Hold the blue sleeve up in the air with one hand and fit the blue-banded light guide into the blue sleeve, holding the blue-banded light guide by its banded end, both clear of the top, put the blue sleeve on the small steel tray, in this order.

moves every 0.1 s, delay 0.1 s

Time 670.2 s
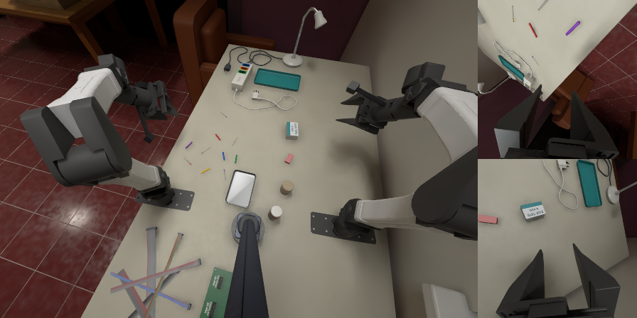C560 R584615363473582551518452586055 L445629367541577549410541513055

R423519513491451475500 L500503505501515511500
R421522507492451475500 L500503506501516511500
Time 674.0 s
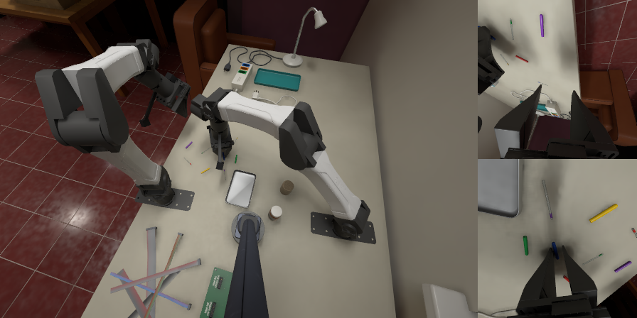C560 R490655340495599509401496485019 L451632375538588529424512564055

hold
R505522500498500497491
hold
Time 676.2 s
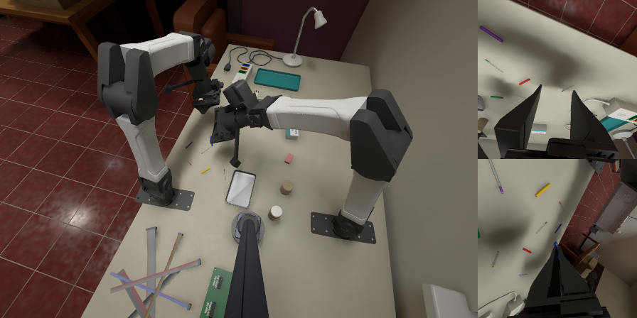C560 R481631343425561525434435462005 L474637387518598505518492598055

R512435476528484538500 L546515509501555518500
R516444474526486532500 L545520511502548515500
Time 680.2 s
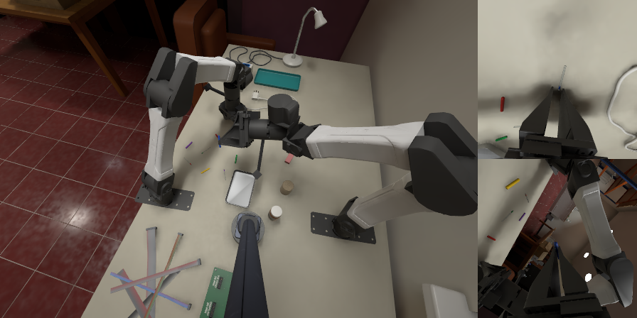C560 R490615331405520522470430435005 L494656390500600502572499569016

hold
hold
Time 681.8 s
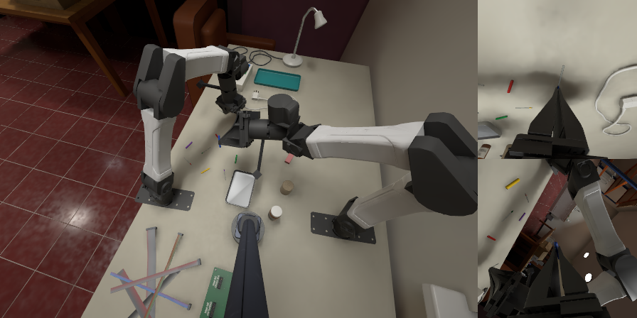C560 R490615331405520522470430435005 L491641389515599504550489586002

L493456475492453467500
L495460474490454466500
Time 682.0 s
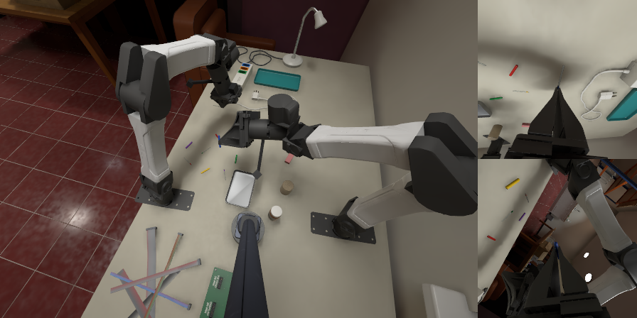C560 R490615331405520522470430435005 L488634387527596508528484595002

L499460474488456465500
L502459474487457464500
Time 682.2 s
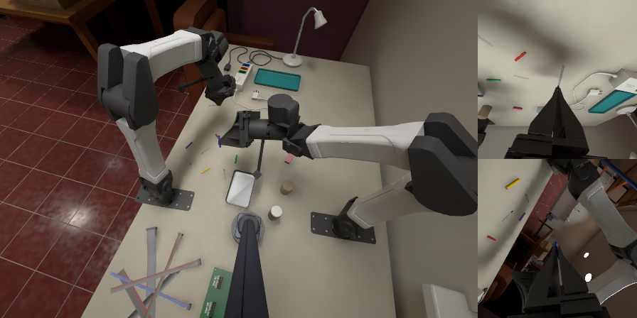C560 R490615331405520522470430435005 L486628384538592512506485599002

L506457473486459462500
L508456470484461461500
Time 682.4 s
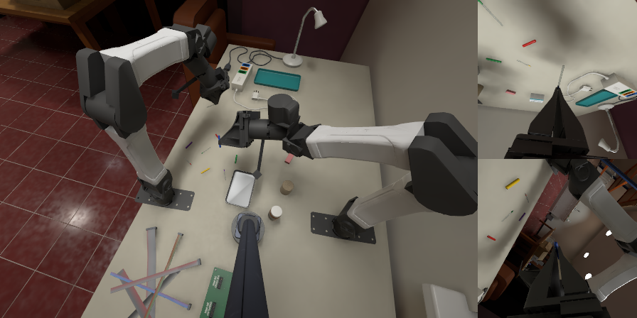C560 R490615331405520522470430435005 L485624381546587516489488599002

L510456466482464460500
L511455464481466458500
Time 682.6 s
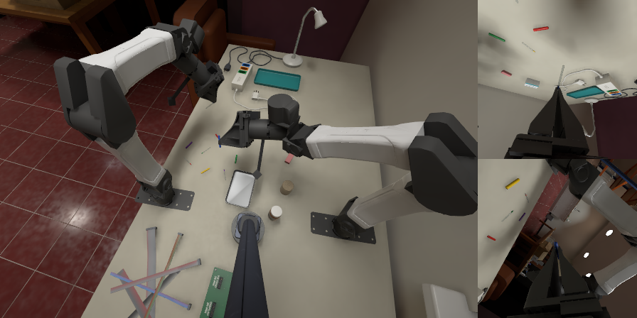C560 R490615331405520522470430435005 L484617376559578522465499594002

L511455461479469457500
L512456459478472456500
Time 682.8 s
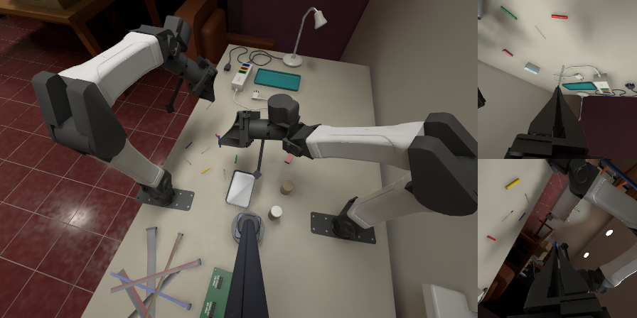C560 R490615331405520522470430435005 L484612371568568528451513586002

L513456456476475454500
L514458454475479454500
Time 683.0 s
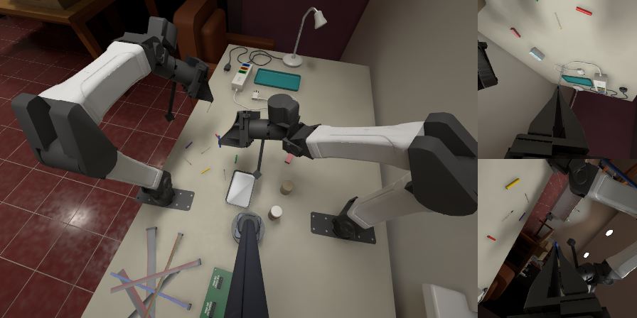C560 R490615331405520522470430435005 L484608367573560532445525580002

L516465456478484459500
L517474462482489466500
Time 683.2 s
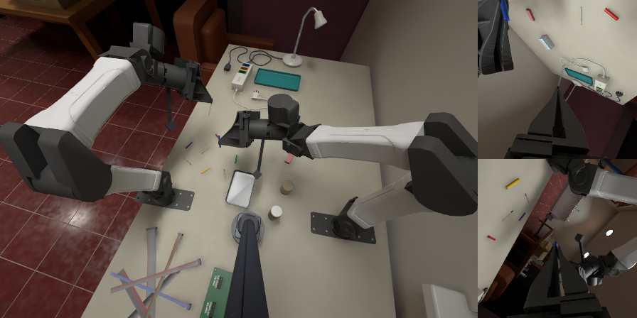C560 R490615331405520522470430435005 L485602359581545537443548567002

L515487474488492477500
L511498486494494486500
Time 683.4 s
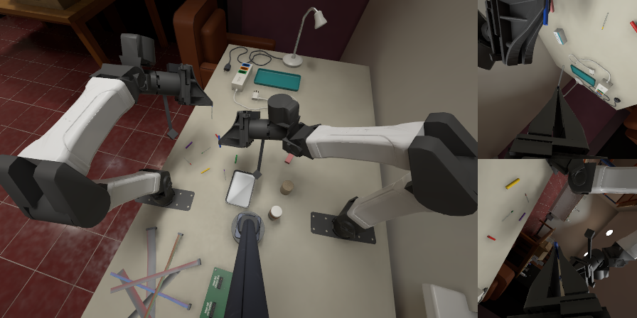C560 R490615331405520522470430435005 L487599354584538538446558561002

L507504494497496493500
L505505497499498498500
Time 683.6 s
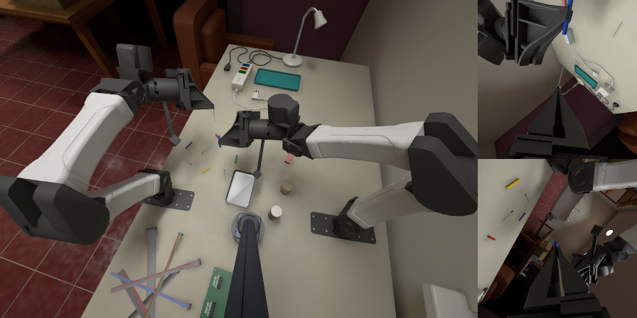C560 R490615331405520522470430435005 L488599350586532539450565557002

L502502499500499500500
L501499500500500500500
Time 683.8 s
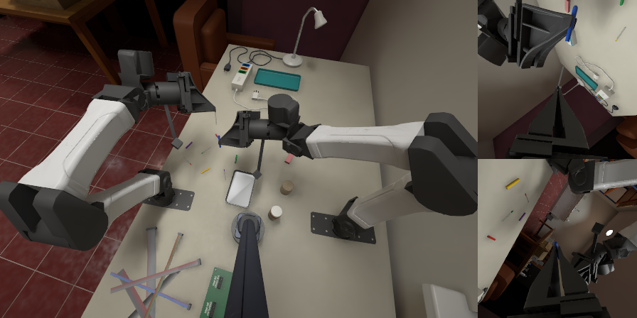C560 R490615331405520522470430435005 L489600349587531539451567556002

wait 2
L501502498501499499500
L502505495502497499500
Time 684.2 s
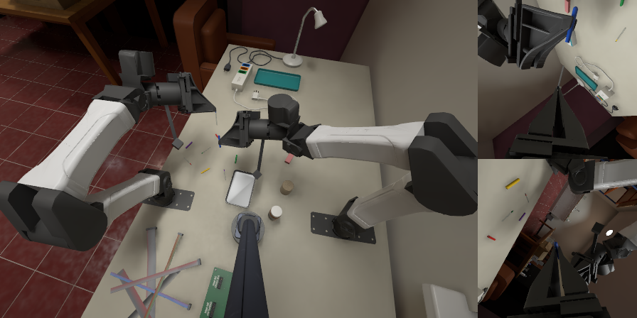C560 R490615331405520522470430435005 L489600349587531539451567556002

L503508491503496498500
L504511488503496498500
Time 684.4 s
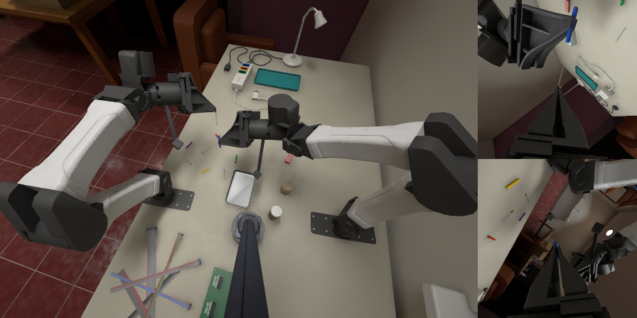C560 R490615331405520522470430435005 L490600348587530540451567556002

L503510490
L502508493502497499500
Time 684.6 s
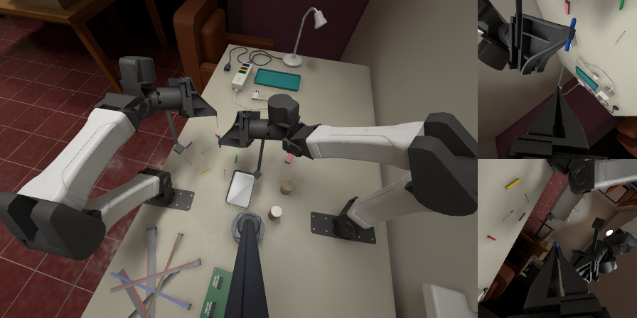C560 R490615331405520522470430435005 L490601346587529541451566557002

L501506497
L501504498501499500500
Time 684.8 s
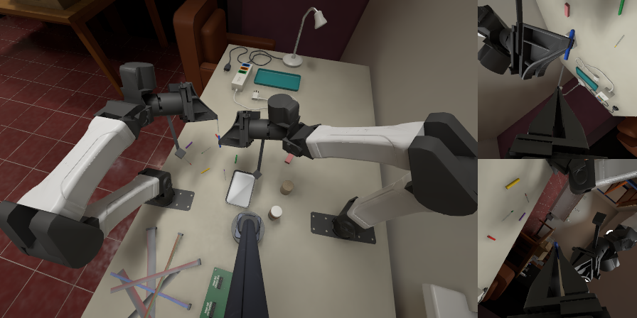C560 R490615331405520522470430435005 L490603344587528541451566557002

L501502499
L501501500500500500500
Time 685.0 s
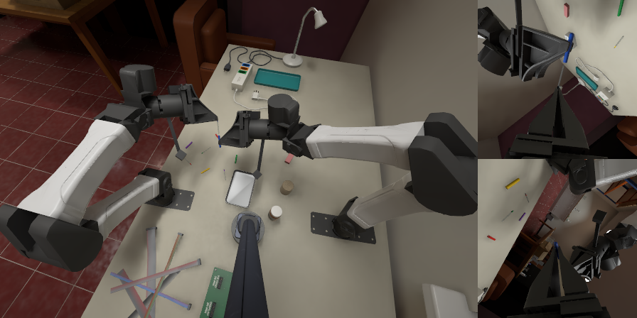C560 R490615331405520522470430435005 L491603344586528542451565558002

hold
L500500500
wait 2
R501495499495502502500
R501494498491502503500
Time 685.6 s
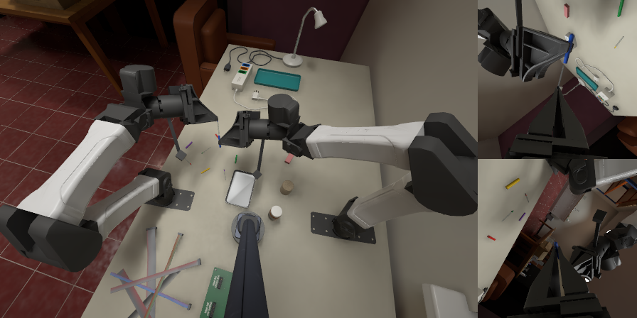C560 R490615331405520522470430436005 L491603344586528542451565558002

hold
R501495499494502502500
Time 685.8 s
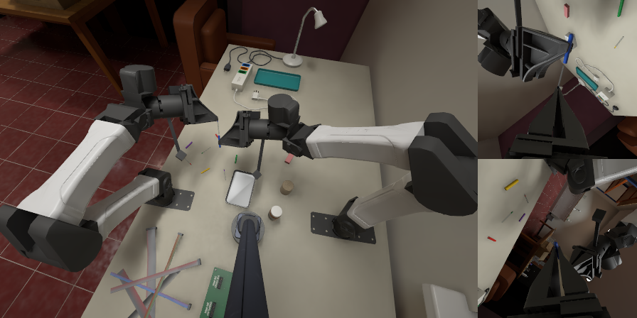C560 R490615331405520522470427439005 L491603344586528542451565558002

R502496500498501501500
hold
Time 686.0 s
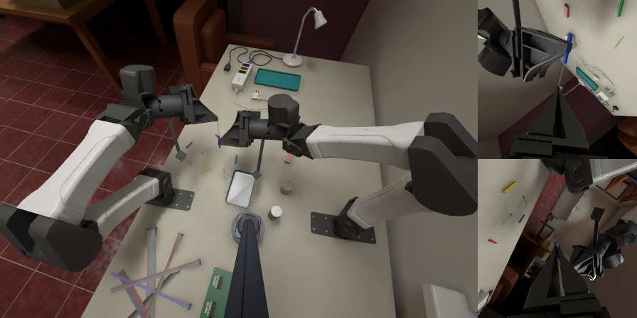C560 R490615331405520522470426440005 L491603344586528542451565558002

hold
L499504497497500501500
L499507495495500501500
L499508495494500502500
R502496501501501501500 L499508494
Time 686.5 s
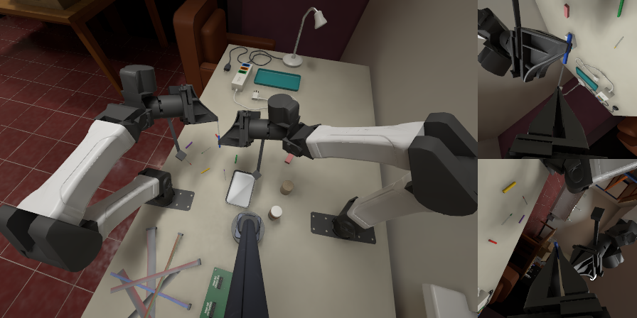C560 R490615331405520522470426440005 L491603343586529541451566557002

R501490506503502503500 L500508493494501501500
R500485511505504504500 L501508491494502501500
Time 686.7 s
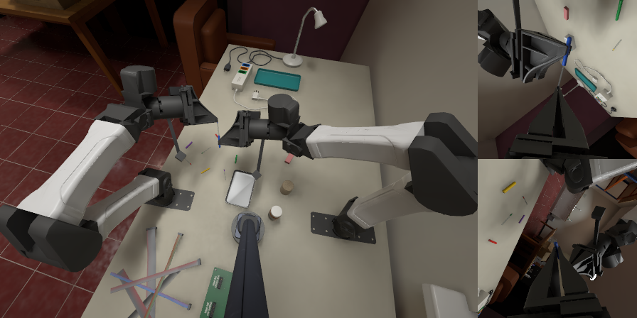C560 R490615331405520522470426440005 L490604343586530541451567556002

R500483512
R500485511505504504500
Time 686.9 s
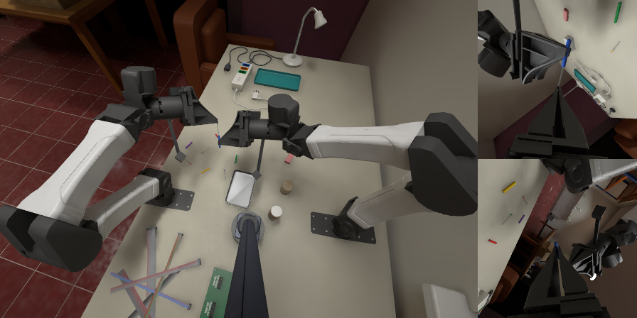C560 R490614331405520523470426440005 L490604342586530541451567555002

R501490507503502503500 L500503496497501500500
R501496503501501501500 L500500500500500500500
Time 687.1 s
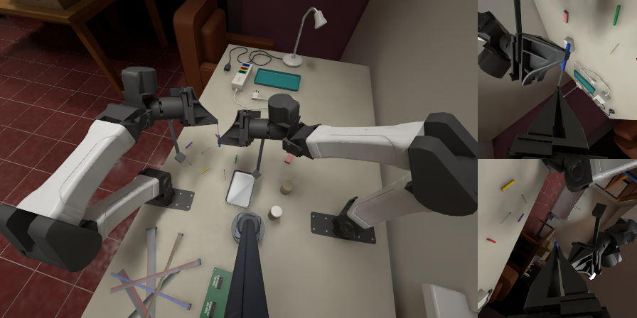C560 R490614331405519524470426440005 L490605342586531540451568555002

R502498501 L500499500
R502498501500500500500
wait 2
R501499501 L500505497498500501500
L500510493497499501500
L500513491496499502500
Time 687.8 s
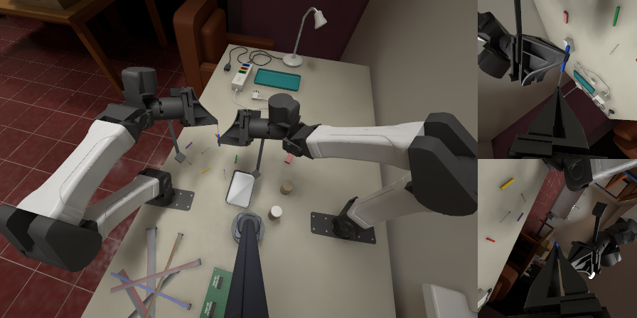C560 R490614331405519523470426440005 L490605342586531540450567555002

L500515490
L501513491497499501500
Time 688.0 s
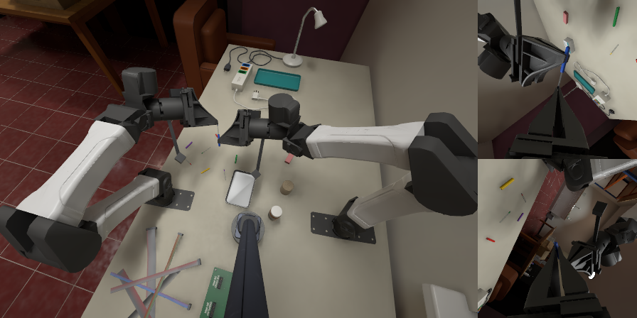C560 R490614331405519523471426440005 L491606341586531540450567555002

R501498502501501501500 L501511493498499500500
R500490508503503503500 L501514488496501501500
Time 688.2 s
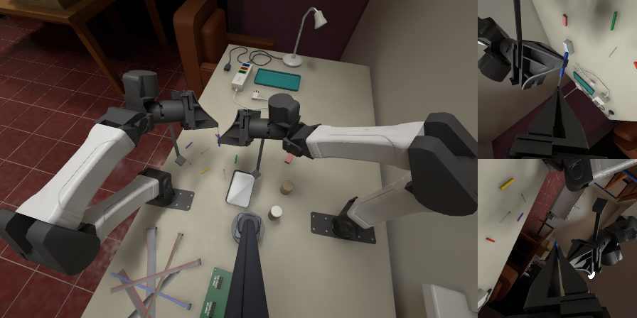C560 R490614331405519523471426440005 L491606340586532540450567555002

R500481514506505505500 L501518482493503501500
R500470521510508508500 L501522478489505502500
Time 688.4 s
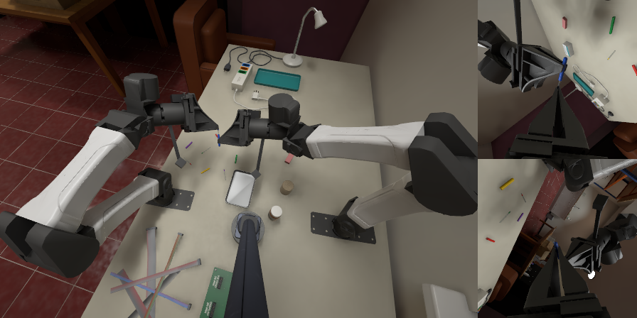C560 R490614331405519523470426440005 L491608338586532539451567555002

R501461527512510511500 L500525474485506503500
R501453532515512513500 L499528471482507503500
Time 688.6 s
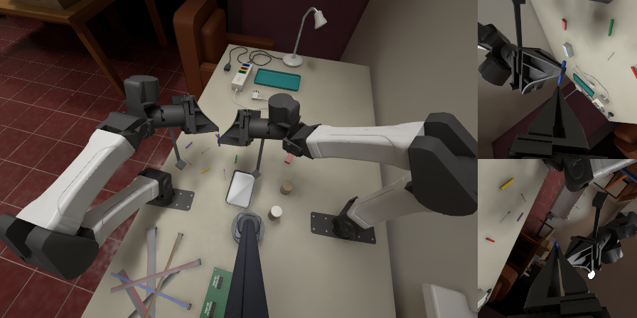C560 R490614332405519524470426439005 L491608337587532538451567555002

R502447535516513514500 L499528469481507503500
R502449533516512514500 L499527470
R501455529514511512500 L499525474484506503500
R500467522510508509500 L500519481488504502500
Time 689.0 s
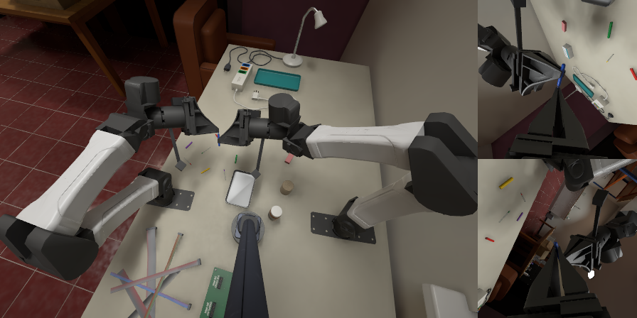C560 R490613332405518524470426439005 L491609337587532538451568555002

R499479513506504505500 L500512489493502502500
R500489506503502503500 L500507495497501501500
R500497500500500500500 L500502500500499500500
R501502497499499499500 L500500502501499500500
R501504496498498498500 L500498503502499499500
R501503498499499499500 L500499502501499500500
R501500500500500500500 L501501500500499500500
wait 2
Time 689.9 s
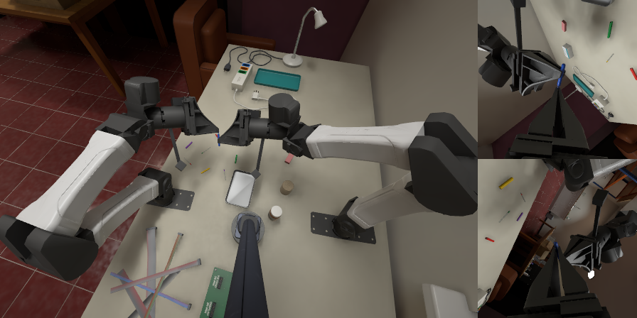C560 R490614331405519523471426439005 L491609337587532539451567556002

R501499501 L500501500500500500514
hold
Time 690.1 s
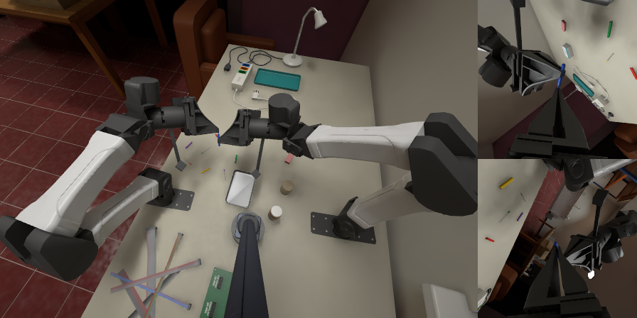C560 R490614331405519523471426439005 L491609337586532539450567556015

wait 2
L500500499
L497495499499503500500
R501502500499501499500 L493488499499505501514
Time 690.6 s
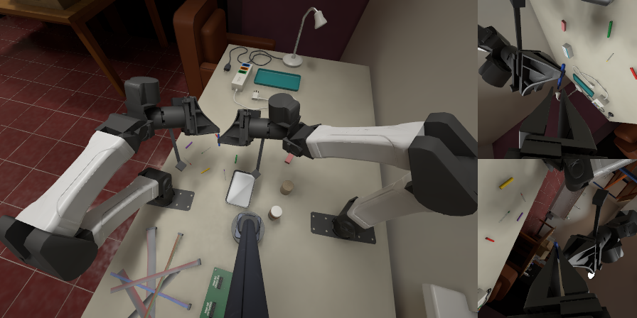C560 R490614331405519523471426439005 L491609337586532539450567555016

R501513496494502496500 L487477499499507501500
R501525492488505493500 L482465499499508501500
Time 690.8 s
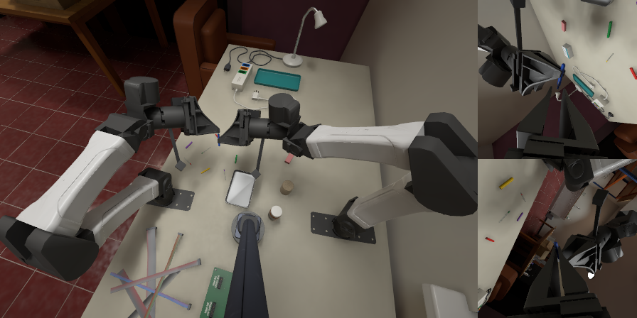C560 R490614331405519523471426439005 L490608338586533539450567554030

R499533491480508488500 L481459500
R496538489472511484500 L482460499499506499500
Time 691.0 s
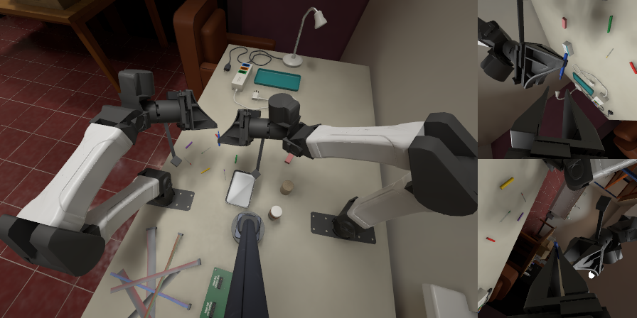C560 R490614331405520524470426440005 L488604340586534539449567555030

R496545487465514478500 L486469498499505499500
R497547488462517474500 L491479498499503499500
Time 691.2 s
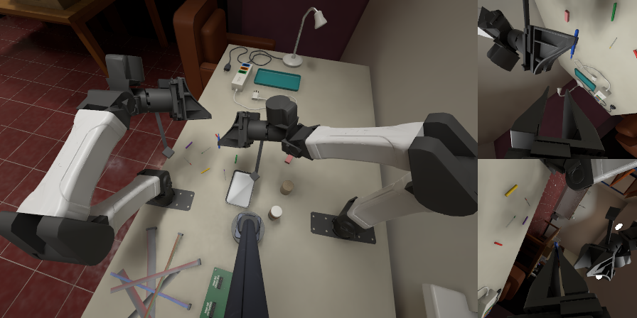C560 R489617329407526525465422448005 L484597342586533539449566556030

R500544488462520472500 L495488497
R505542486464521471500
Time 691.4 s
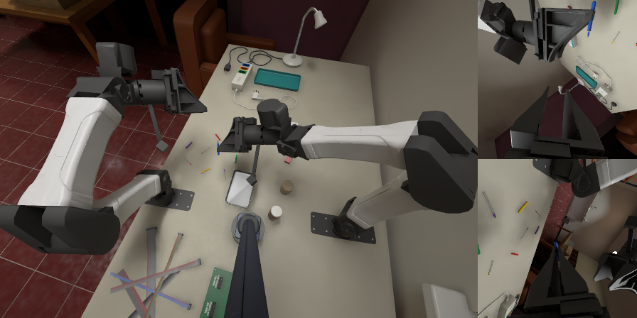C560 R487624327412542524452419466005 L482593343586533538450566556030

R511543483465522469500 L500494496500502499500
R516542481467522467500
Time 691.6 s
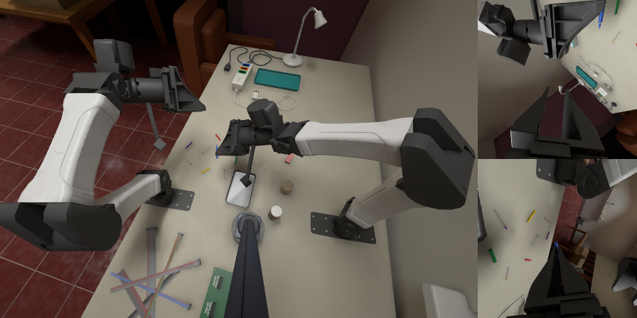C560 R487628326419554524441421482005 L482593343586534537450566556030

R521539480470523466500
R525535478473523465500
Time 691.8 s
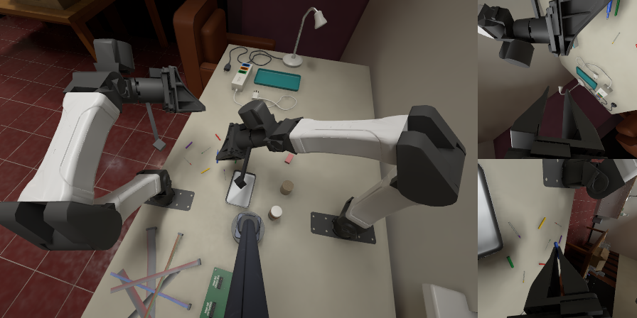C560 R487632323429567521431428498005 L482593343586534537450567555030

R530532477476524464500
R535528476478524463500
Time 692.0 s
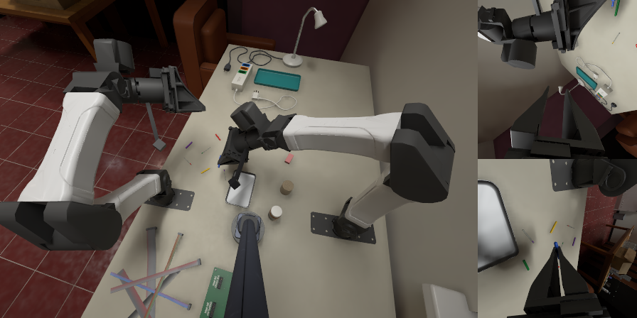C560 R489636321441579519422438512005 L482593343586534537450567555030

R539525476481524462500
R543521476484523462500
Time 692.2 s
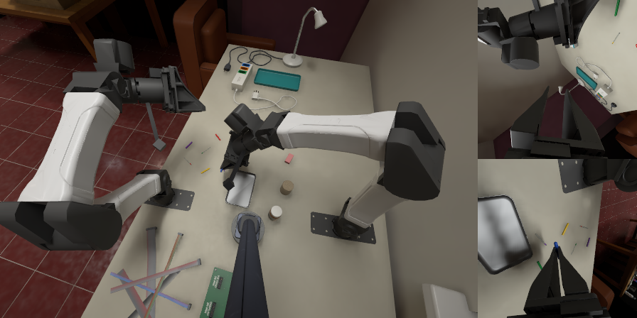C560 R492639318455588516416452525005 L482593343586534537450567555030

R546518477488523461500
R547515478491522461500
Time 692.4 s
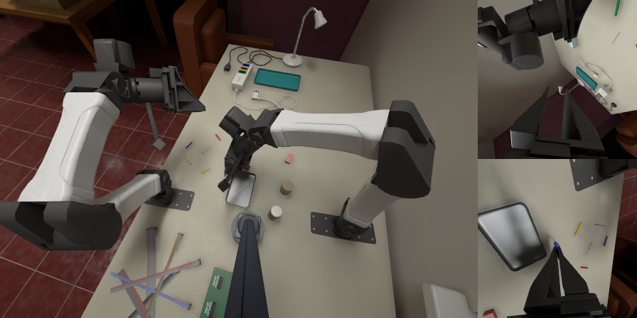C560 R496641315470595513413467536005 L482593343586534537450567555030

R541516482494518466500
R531518486497514473500
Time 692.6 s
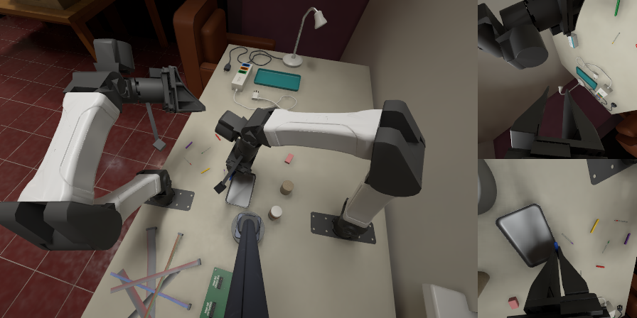C560 R500642313482598511412479543005 L482593343586534537450567555030

R520522491499509483500
R509524494500505491500
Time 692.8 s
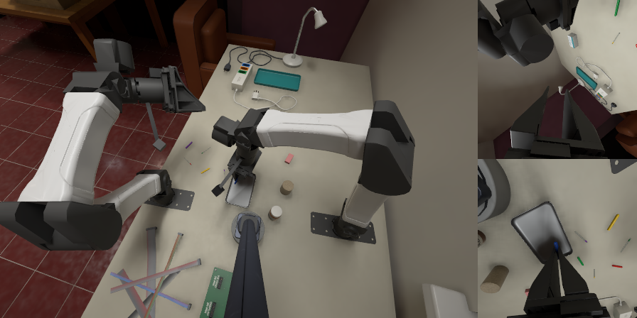C560 R505645310499600509414495550005 L482593343586534537450567555030

R502520498
hold
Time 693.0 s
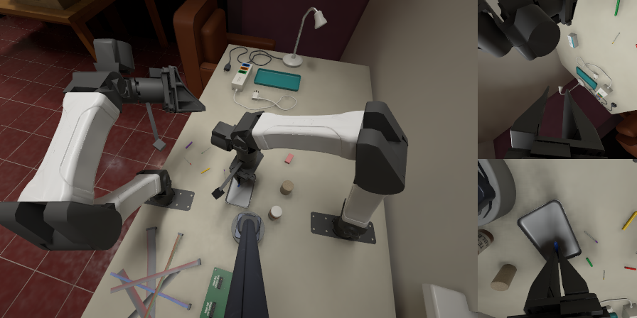C560 R506647309503600509414498552005 L482593343586534537450567555030

hold
hold
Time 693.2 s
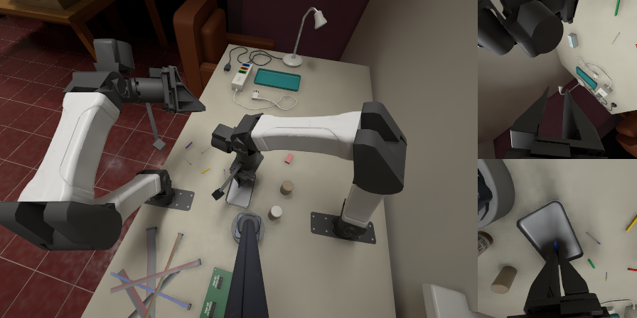C560 R507649309504600509415499552005 L482593343586534537450567555030

R500512498499500499500
R500516497497499500500
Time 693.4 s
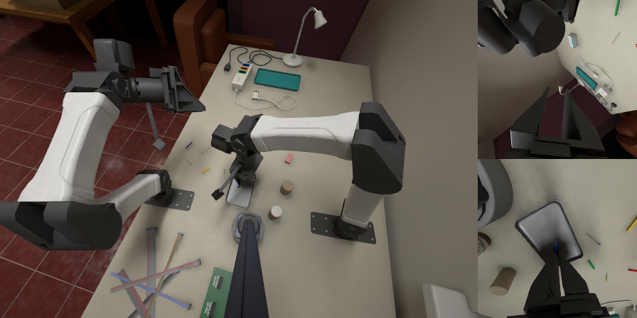C560 R506649309503600509415498552005 L482593343586534537450567555030

R500521497
R500524498
